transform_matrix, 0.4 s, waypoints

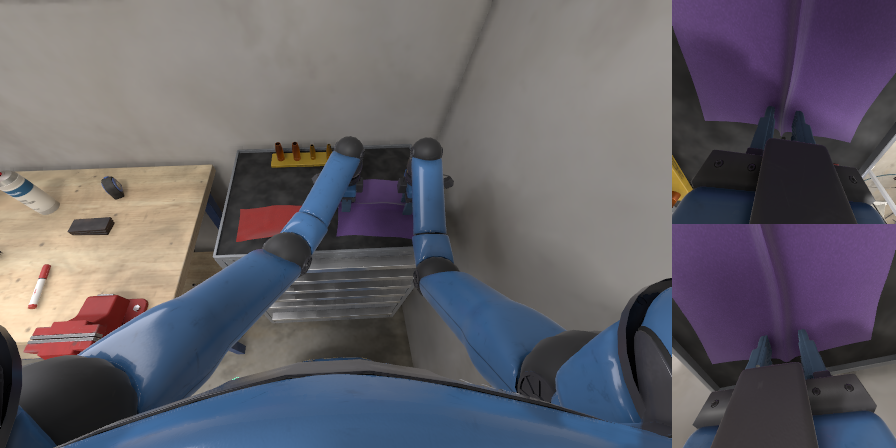R 604 -258 974, 0 0 -100, 100 -8 0, 40. L 618 -61 974, 0 0 -100, -100 7 0, 27. Base. Camera 99 -3 1657, 54 -3 -84, -5 -100 0
right matrix: 0.078 0.997 -0.002 0.604 0.997 -0.078 -0.003 -0.258 -0.004 -0.001 -1.000 0.974; gripper: 0.040
left matrix: -0.073 -0.997 0.002 0.618 -0.997 0.073 0.003 -0.061 -0.003 -0.002 -1.000 0.974; gripper: 0.027
base: 0.000 0.000 0.000

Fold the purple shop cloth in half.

right matrix: 0.079 0.997 0.000 0.605 0.997 -0.079 0.005 -0.258 0.005 -0.001 -1.000 0.971; gripper: 0.020
left matrix: -0.073 -0.997 0.002 0.620 -0.997 0.073 0.003 -0.061 -0.003 -0.002 -1.000 0.971; gripper: 0.008
